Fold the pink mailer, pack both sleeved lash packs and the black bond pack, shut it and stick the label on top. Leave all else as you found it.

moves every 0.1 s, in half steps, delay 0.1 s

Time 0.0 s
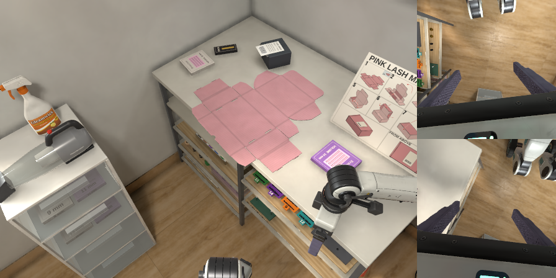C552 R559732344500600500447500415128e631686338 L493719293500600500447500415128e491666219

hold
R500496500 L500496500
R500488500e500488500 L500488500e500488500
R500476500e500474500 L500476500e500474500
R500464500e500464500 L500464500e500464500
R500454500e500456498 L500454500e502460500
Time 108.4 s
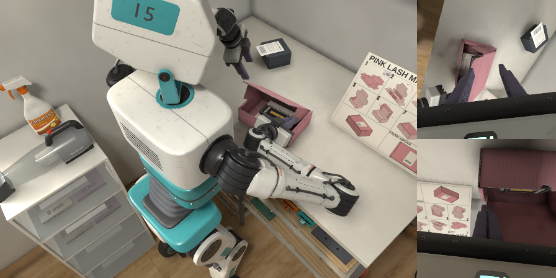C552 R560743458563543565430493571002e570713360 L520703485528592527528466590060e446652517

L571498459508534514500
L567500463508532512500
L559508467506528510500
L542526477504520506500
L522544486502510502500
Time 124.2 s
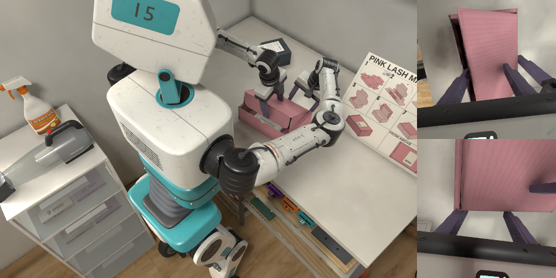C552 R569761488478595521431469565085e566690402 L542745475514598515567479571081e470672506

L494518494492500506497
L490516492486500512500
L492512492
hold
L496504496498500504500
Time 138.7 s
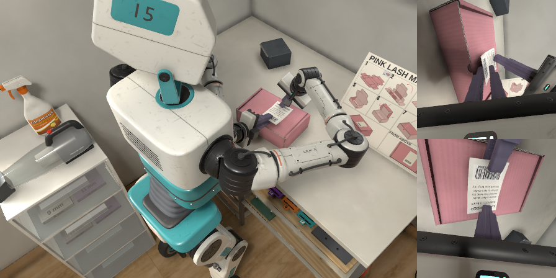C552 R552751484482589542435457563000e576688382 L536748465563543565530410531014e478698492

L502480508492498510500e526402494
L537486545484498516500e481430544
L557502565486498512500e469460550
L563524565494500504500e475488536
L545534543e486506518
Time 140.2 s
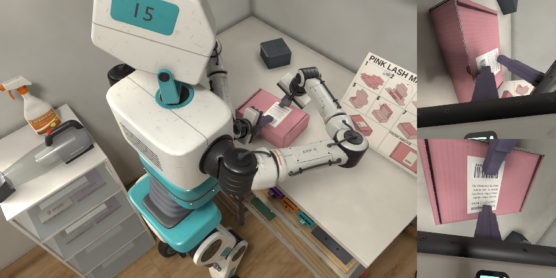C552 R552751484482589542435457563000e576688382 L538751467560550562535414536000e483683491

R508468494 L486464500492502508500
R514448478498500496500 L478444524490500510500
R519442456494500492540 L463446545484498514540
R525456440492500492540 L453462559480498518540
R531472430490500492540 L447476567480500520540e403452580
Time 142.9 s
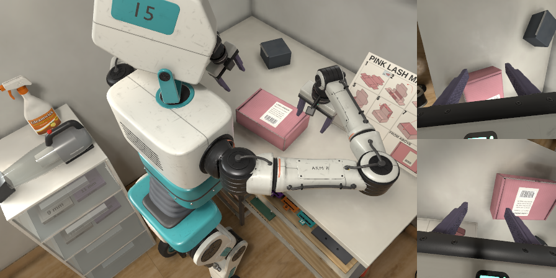C552 R570731443500597524429483569090e580673353 L507731504530591530563458565089e423661524

hold
hold
hold
hold
hold
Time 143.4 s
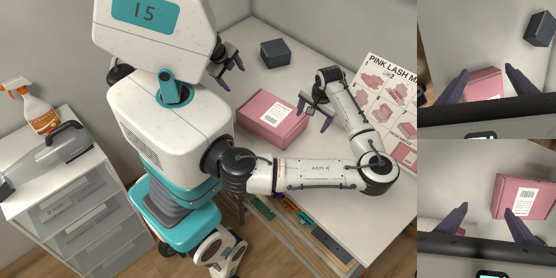C552 R570731443500597524429483569090e580673353 L507731504530591530563458565089e423661524

done
